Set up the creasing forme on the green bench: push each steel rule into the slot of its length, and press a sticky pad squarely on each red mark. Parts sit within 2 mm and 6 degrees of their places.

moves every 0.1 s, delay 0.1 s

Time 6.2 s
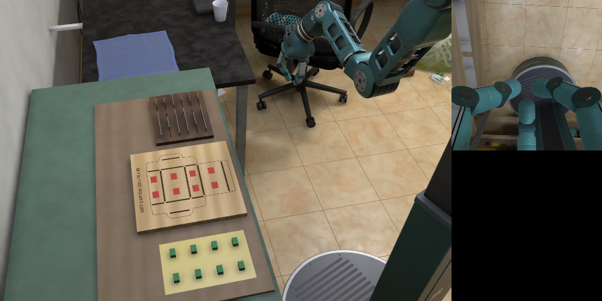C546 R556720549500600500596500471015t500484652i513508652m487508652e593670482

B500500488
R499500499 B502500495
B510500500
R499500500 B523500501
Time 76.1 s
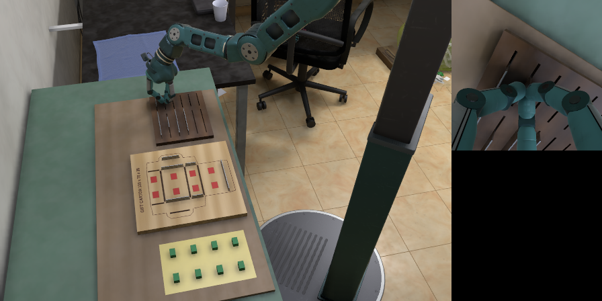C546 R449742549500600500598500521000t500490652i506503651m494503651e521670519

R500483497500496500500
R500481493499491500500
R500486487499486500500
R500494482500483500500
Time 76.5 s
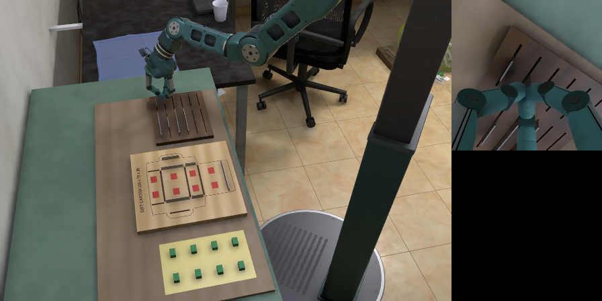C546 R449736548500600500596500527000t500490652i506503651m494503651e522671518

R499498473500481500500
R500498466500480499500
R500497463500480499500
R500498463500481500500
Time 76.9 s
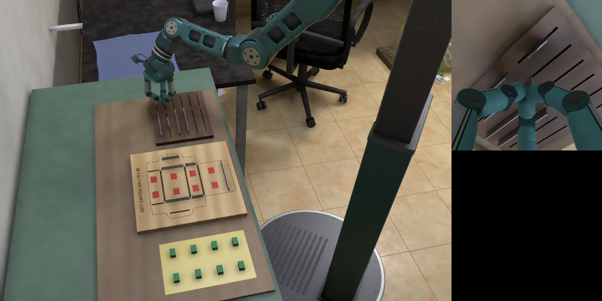C546 R449734536500600500584500554000t500490652i506503651m494503651e522672514

R499499463499481500500
R499499463499481500500
R499499464500481500500
R500500463500481500500
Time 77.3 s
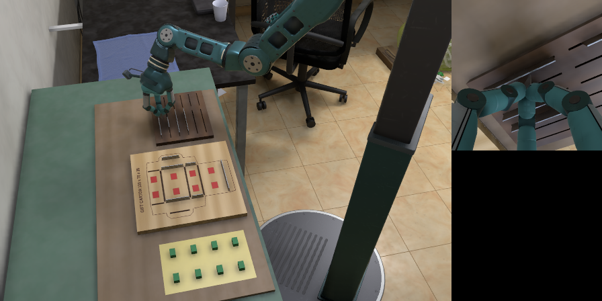C546 R449733522500600500568500573000t500490652i506503651m494503651e522673510

R500500463499481500500
R500500463499481500500
R500500464500481500500
R499500464500481500500
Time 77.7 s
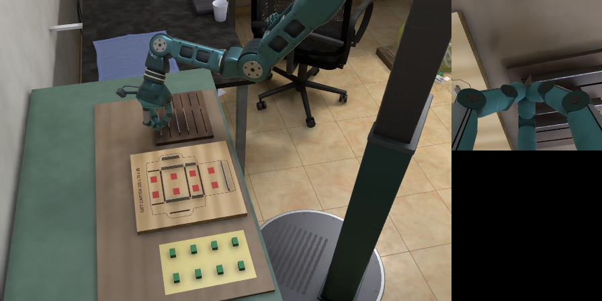C546 R448733507500600500546500589000t500490652i506503651m494503651e520674504

R499501463500481499500
R500501463499481499500
R500502463499481500500
R500502464499481500500
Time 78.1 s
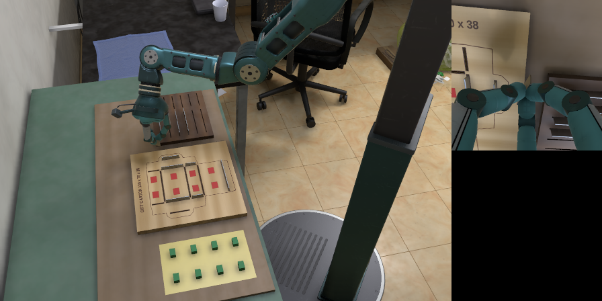C546 R448733492500600500520499598000t500490652i506503651m494503651e517672499

R500502466500481500500
R500502470500481500500
R499502478500483500500
R500503485499486500500
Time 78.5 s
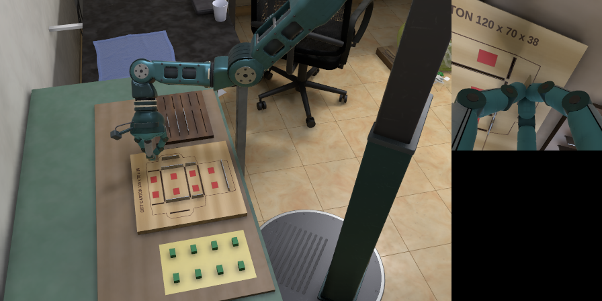C546 R448734477500600500492499600000t500490652i506503651m494503651e512669493

R500508493499492500500
R500512498
R500510500
hold
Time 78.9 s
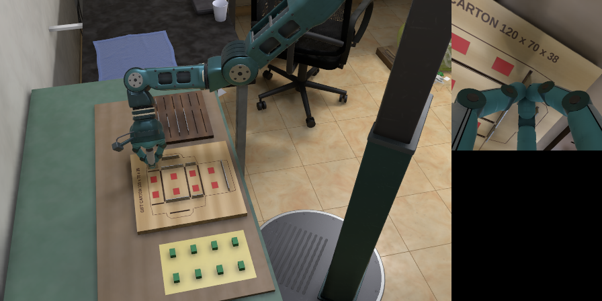C546 R448738473500600500479500598000t500490652i506503651m494503651e508666491

hold
hold
R500500501
R500501501500501500500
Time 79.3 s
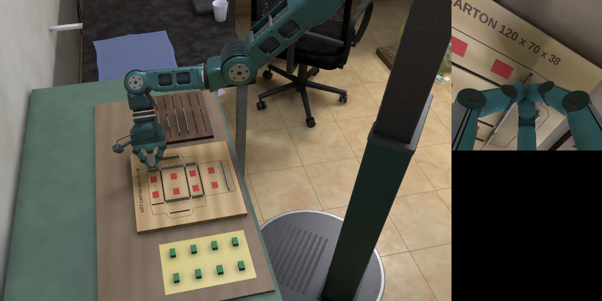C546 R448739473500600500479500598000t500490652i506503651m494503651e508666491

R500502501
R500503500
R500504500
R499504500
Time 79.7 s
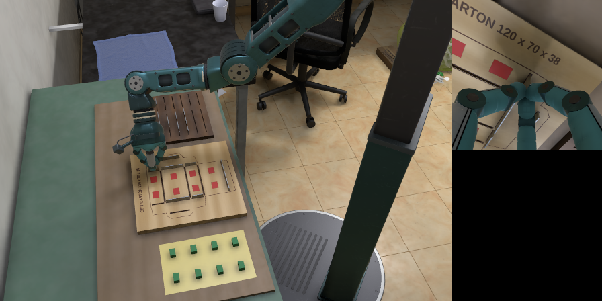C546 R448740473500600500480500598000t500490652i506503651m494503651e508666491

R500503500
hold
hold
hold
R500502500
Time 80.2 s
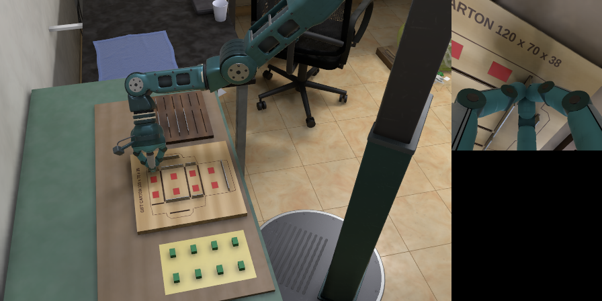C546 R448741473500600500480500598000t500490652i506503651m494503651e508665491

R500505500
R499506500
R500505500
Ri477487481
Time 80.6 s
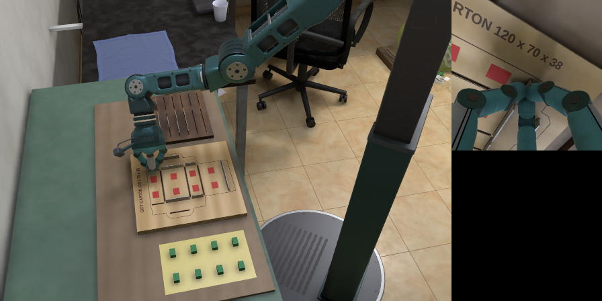C546 R448742473500600500480500598000t500491652i505503651m494503651e507664491

R500502500
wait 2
Rt500515492i482490487m518490487
Rt500505497i493496496m507496496
Rt500499500i501500500m499500500
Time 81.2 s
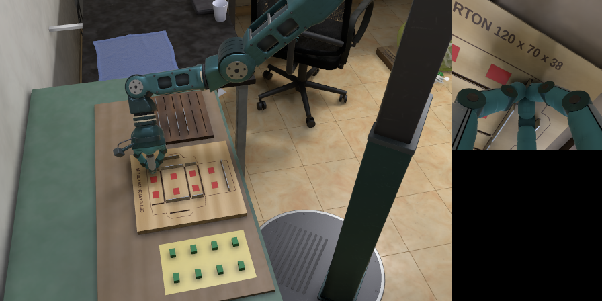C546 R448742473500600500480500598000t500490652i506503651m494503651e506664491

Rt500499500
Rt500498500i501501500m499501500
Rt500498500i502501500m498501500
Rt500496500i503502500m497502500
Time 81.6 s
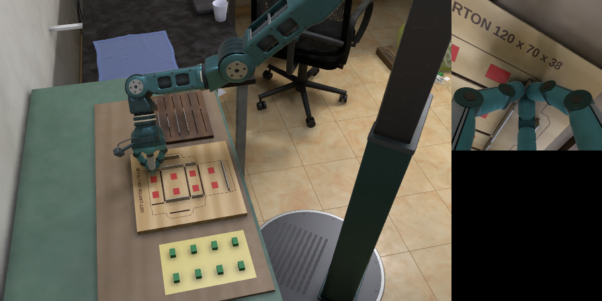C546 R447742474500600500480500598003t500488651i507504652m492504651e506664491

Rt500496500
Ri503502500m497502500
Rt500497501i503502500
R501500500
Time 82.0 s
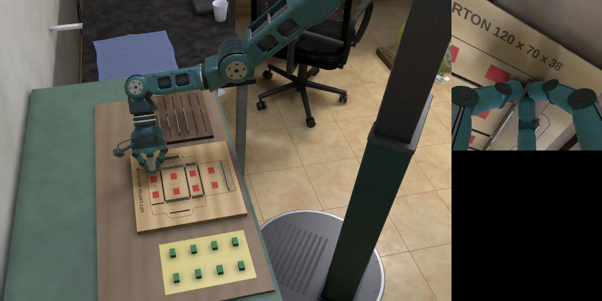C546 R447743473500600500480500598009t500486651i510506651m490506651e506664491

R501495500m498501500
R501489500t500498501i499500500m500500501
R501484503500504500500t500500501i501501501m499501501
R501484506500509500500t500501500
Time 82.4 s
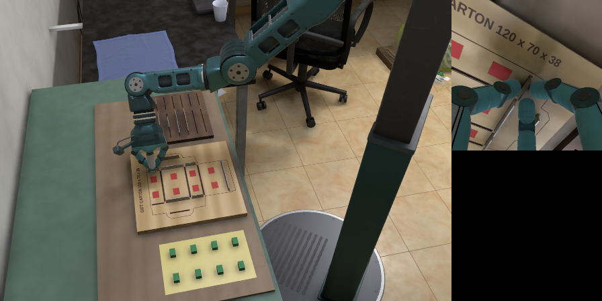C546 R448740473500600500480500598012t500483652i511506651m488507652e508665491

R502490510500514500500t500501500i502501501m498501500
R502495512500517500500
R502498517500519499500
R502498522500520500500m499500501
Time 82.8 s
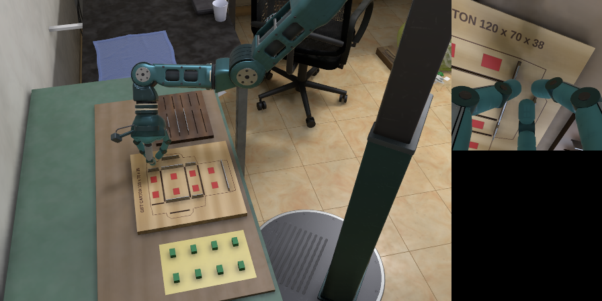C546 R448736478500600500501500600014t500484652i513507652m487508652e513670493

R503498524500519500500
R504499524501519500500
R504499524501519500500
R503500523500519500500
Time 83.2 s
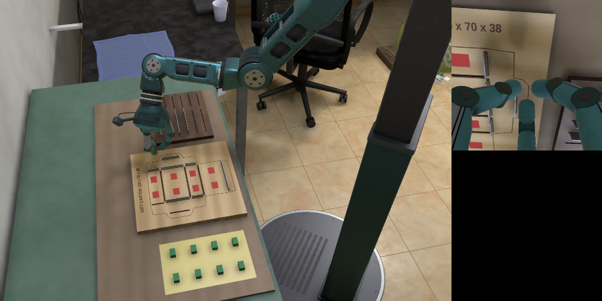C546 R450735488500600500529500596015t500484652i513507652m486508653e519674497

R503500524500519500500
R503500524500519500500
R503500524500519500500
R504501523500519500500
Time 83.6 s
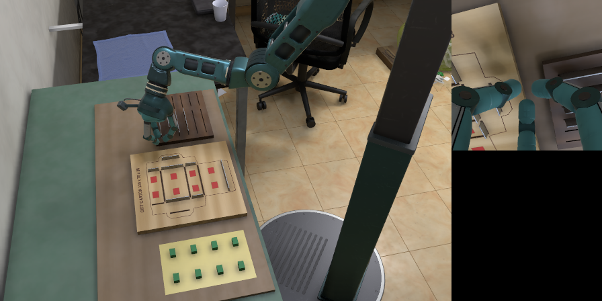C546 R451735498500600499554500584015t500484652i513507652m486508653e525677499

R504501523501519500500
R503501524501519500500
R503502524501519500500
R503502523500519500500
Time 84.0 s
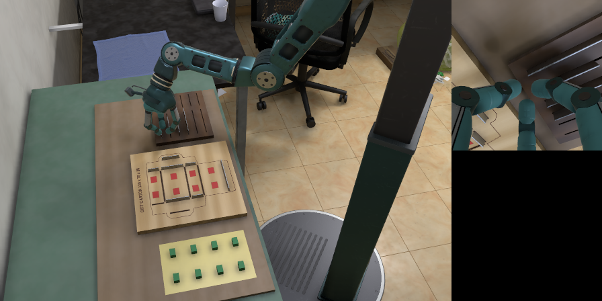C546 R453735509500600500577500563015t500484652i513507652m486508653e530679502

R504503523500519500500
R503503523500519500500
R503503522501519500500
R503502519501518500500
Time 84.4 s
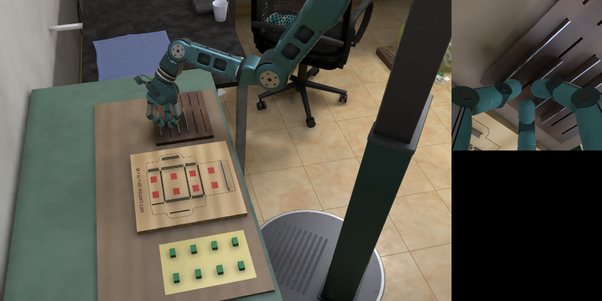C546 R454737517500600499590500543015t500484652i513507652m486508653e532680503

R502502515501516500500
R501503510500514500500
R501507504500508500500
R501511501
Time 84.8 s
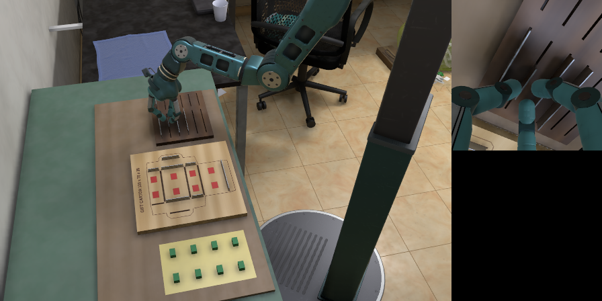C546 R455738523500600499598500522015t500484652i513507652m486508653e534681504

R500511500
R500508500
R500504500
hold
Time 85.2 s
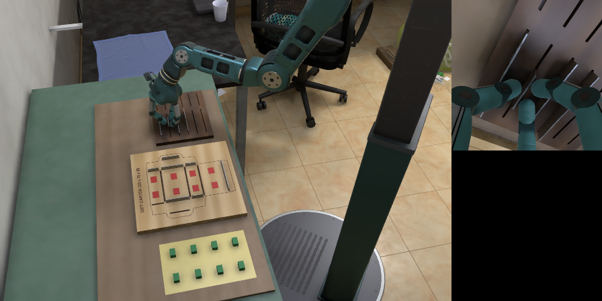C546 R455742523501600500598500521015t500484652i513507652m486508653e534681504

hold
Rt500502501i498499501m503498500
Rt500504501i496498501m505497500
Rt500505500
Rt500506499i494497499m505497499
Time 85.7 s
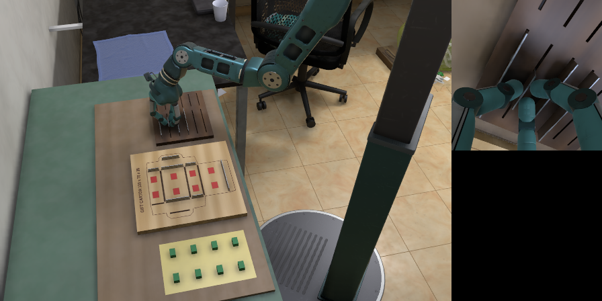C546 R455742523500600500598500522009t500487653i511506653m489506653e534681504

Rt500506499i494497499m505497499
Rt500501499i496498499m501499499
Rt500509495i490494493m510494494
Rt500517490i481489486m519489486
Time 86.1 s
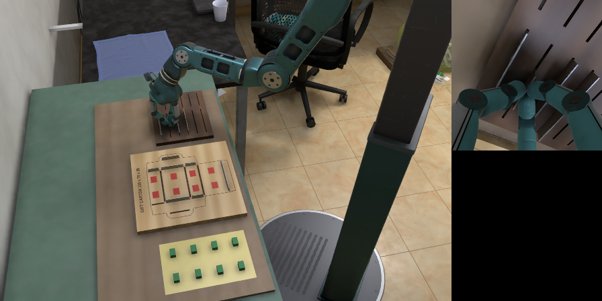C546 R455742523500600500598500522002t500489653i507504653m493504652e534681504

R500499500t500522486i476486480m524486481
R500495500m524486481
R500489499i477487482
R500483497500496500500
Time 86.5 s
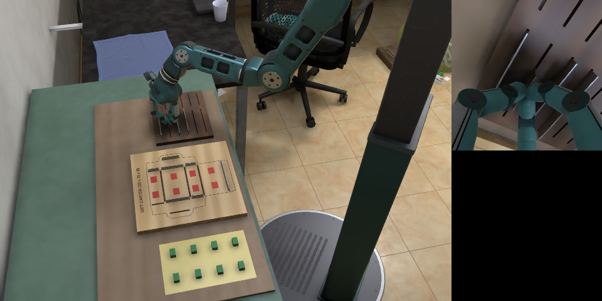C546 R455740523500600500598500522000t500491652i506503651m494503651e534681504

R501481494500491500500
R502486487500486500500
R504494479500483500500
R505498469500481500500
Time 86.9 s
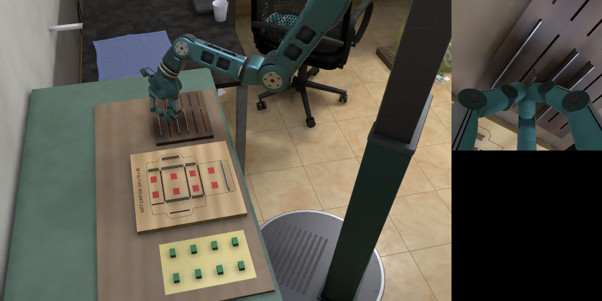C546 R456734519500600500593500536000t500491652i506503651m494503651e534681503

R507498463500481500500
R508498459500481500500
R508498458500481500500i478486483
R507498458499481500500i478486483
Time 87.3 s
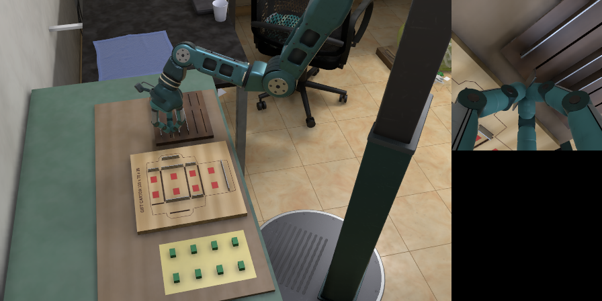C546 R458733503500600501580500560000t500491652i506503651m494503651e536682499

R507499458499481499500i478486483
R507499459499481499500i478486483
R507499459500481500500i479486483m523487482
R507500459500481500500i479486483
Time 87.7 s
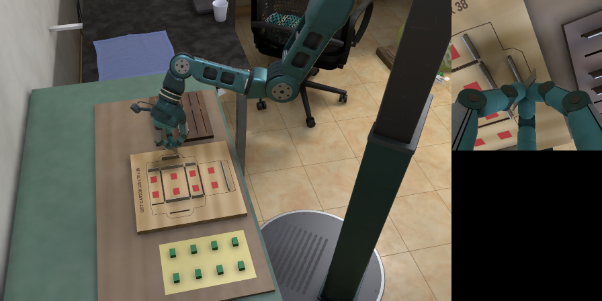C546 R461733486500600500561500579000t500491652i506503651m494503651e537683495

R508500459499481500500i479486483
R507500459499481500500i479486483
R507500459499481500500i479486483m523486481
R507501459500481500500i479486483m523486481
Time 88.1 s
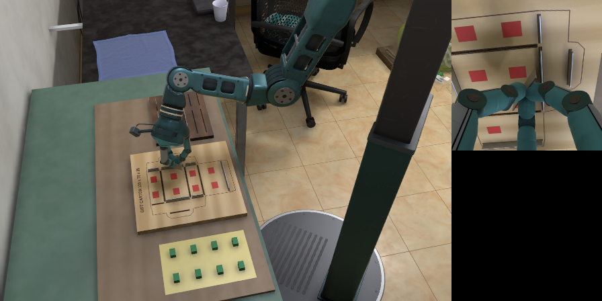C546 R464733468500600500536500593000t500491652i506503651m494503651e536683490

R507502459500481500500i479486483m523486481
R507502458499481500500i479486484m523486481
R507502459499481499500i480486484m523486481
R507502462500481499500i480486484m523485481
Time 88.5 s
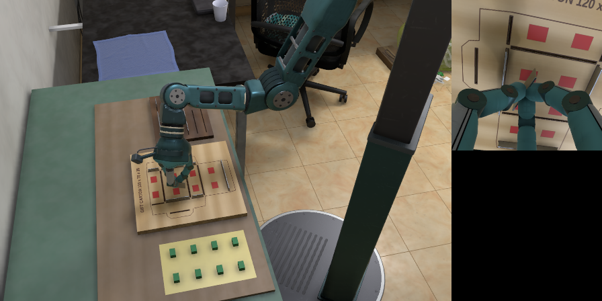C546 R467734451500600500510500600000t500491652i506503651m494503651e533681484

R506502467500481500500i480486484m523485481
R505502475499483500500t499521487i480486484m523485481
R503503483499486500500t499521487i476486481m523485481
R502507492499492500500m523485481
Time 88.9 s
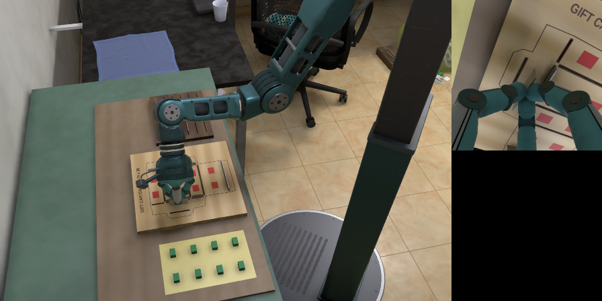C546 R469735438500600500482500598000t500491652i506503651m494503651e528678478

R501512498m523485481
R500510500m523487482
hold
hold
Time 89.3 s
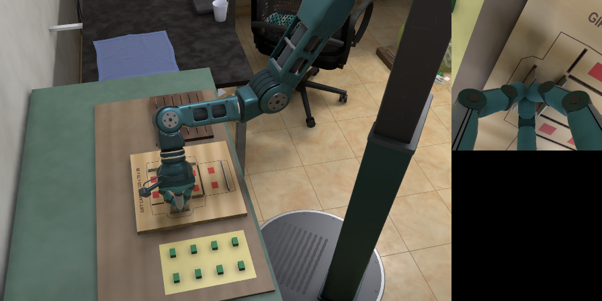C546 R469739437500600500479500598000t500491652i506503651m494503651e527677477

hold
R501500500499500505500
R502500500498500509500
R503501501498500508500
R501502501
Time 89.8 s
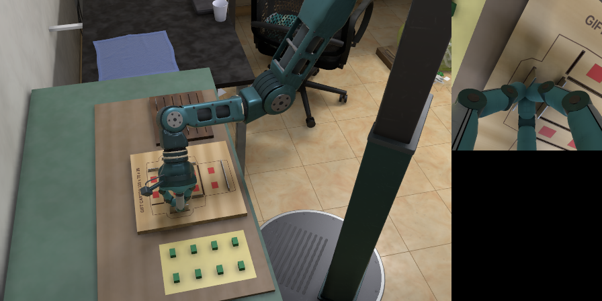C546 R469739437492600498479500598000t500491652i506503651m494503651e533680479

R501502501500500500500
R500503500501500498500
R498504500502500494500
R497504499502500491500
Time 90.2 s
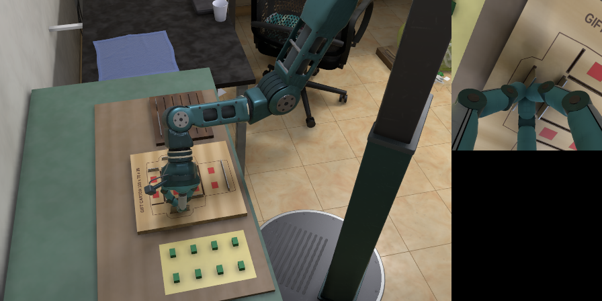C546 R470739437491600498479500598000t500491652i506503651m494503651e533680479

R498502499
R499501500t499520488
R500500500500500500500
hold
